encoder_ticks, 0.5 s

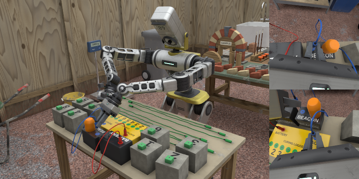R joints 105 30 -117 95 60 -40 63, 598 -72 116, 65 27 -71, 39 -92 0, 13. L joints 89 10 -93 55 62 -49 42, 708 24 133, 70 -18 -69, -26 -97 0, 13. Torso joints 306. Base. Camera 1355 965 724, -65 -67 -35, -70 71 -5
3243,2386,714,3129,2728,1598,2768,13,3062,2157,987,2672,2754,1493,2529,13,306,0,0,2048

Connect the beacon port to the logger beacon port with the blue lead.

3206,2382,715,3125,2674,1599,2805,0,3035,2156,983,2669,2731,1514,2546,0,306,0,0,2048
